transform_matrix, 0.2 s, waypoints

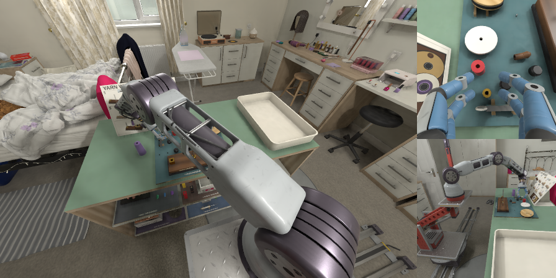R 908 251 837, 0 -54 -84, -100 0 0, 43, tips 18 -30 147, 18 30 147, -18 30 147, -18 -30 147. Base. Head -16 47. Camera 269 168 1420, 65 -18 -74, -27 -96 0
matrix: -0.006 -1.000 0.000 0.908 -0.841 0.005 -0.541 0.251 0.541 -0.003 -0.841 0.837; gripper: 0.043; thumb: 0.018 -0.030 0.147; index: 0.018 0.030 0.147; middle: -0.018 0.030 0.147; ring: -0.018 -0.030 0.147
base: 0.000 0.000 0.000
head: -0.275 0.827

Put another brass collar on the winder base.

matrix: -0.006 -1.000 0.001 0.909 -0.841 0.004 -0.540 0.250 0.540 -0.004 -0.841 0.818; gripper: 0.023; thumb: 0.018 -0.019 0.147; index: 0.018 0.018 0.147; middle: -0.018 0.018 0.147; ring: -0.018 -0.018 0.147
